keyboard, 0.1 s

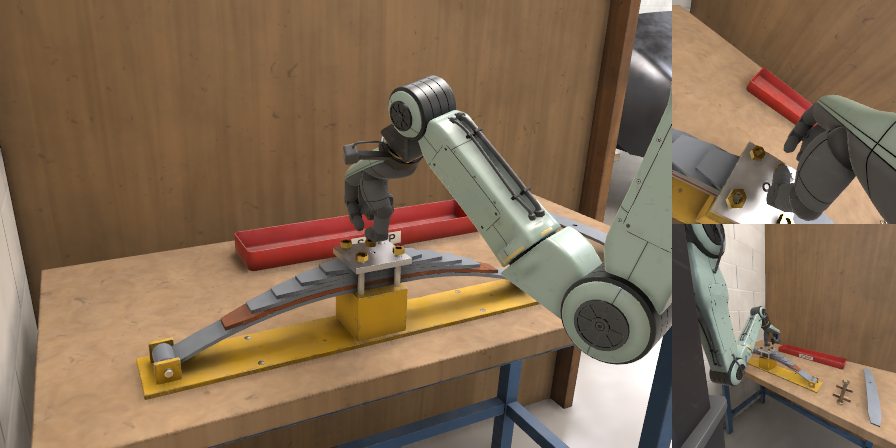R 50 361 903, 0 100 3, -36 -3 93, 11, tips 22 35 129, 23 78 131, 8 52 89, -13 48 80. Base. Camera 516, 0 35 94, 100 0 0

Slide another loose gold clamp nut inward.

> a7 s3 q5
